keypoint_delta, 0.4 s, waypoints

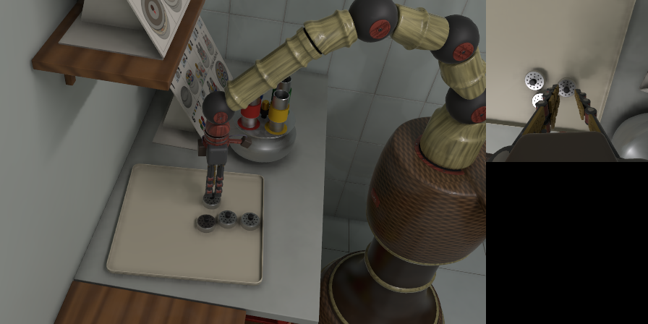R 16 1093 1035, 0 100 0, -15 0 99, 34. Camera 1168, 6 69 72, 100 -9 0

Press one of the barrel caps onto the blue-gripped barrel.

R500508502499500508501500492
